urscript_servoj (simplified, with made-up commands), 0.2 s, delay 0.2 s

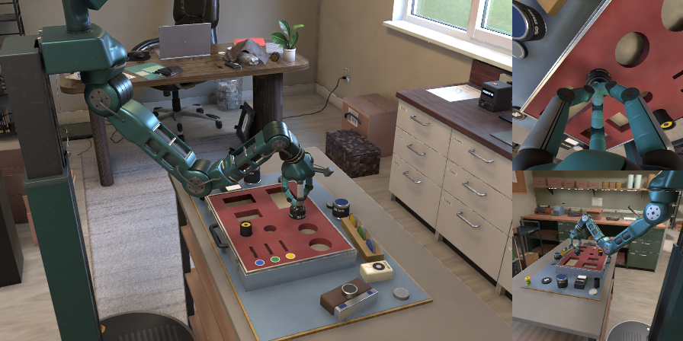R joints 30 39 92 28 -98 147, 550 -215 105, 3 -1 -100, -97 -26 -3, 0, tips 0 -5 152, 6 3 151, -6 3 152. Torso joints 593. Base. Camera 15 -1437 885, 28 85 -45, 95 -32 -1
servoj([0.5295, 0.6871, 1.5972, 0.4884, -1.7107, 2.5597])
rq_move(255)
set_thumb([0.000, -0.005, 0.152])
set_index([0.006, 0.003, 0.151])
set_middle([-0.006, 0.003, 0.152])
set_torso([0.593])
set_base([0.000, 0.000, 0.0000])

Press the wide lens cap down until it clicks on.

servoj([0.5284, 0.6924, 1.5945, 0.4814, -1.7345, 2.5675])
rq_move(151)
set_thumb([0.000, -0.040, 0.153])
set_index([0.036, 0.021, 0.153])
set_middle([-0.036, 0.020, 0.153])
set_torso([0.592])
set_base([0.000, 0.000, -0.0004])
